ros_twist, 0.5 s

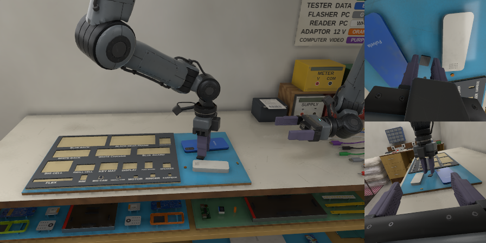R 86 -206 115, 37 93 0, 93 -37 0, 94. L 188 33 43, 0 0 -100, -69 73 0, 27. Base. Camera -499 472 499, 81 -42 -40, -46 -89 1

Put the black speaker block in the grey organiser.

right_twist: {linear: {x: 0.000, y: 0.000, z: 0.000}, angular: {x: 0.00, y: 0.00, z: 0.00}}
right_gripper: {position: 0.094}
left_twist: {linear: {x: -0.001, y: 0.002, z: -0.027}, angular: {x: 0.00, y: 0.00, z: -0.07}}
left_gripper: {position: 0.027}
cmd_vel: {linear: {x: 0.000, y: 0.000}, angular: {z: 0.000}}
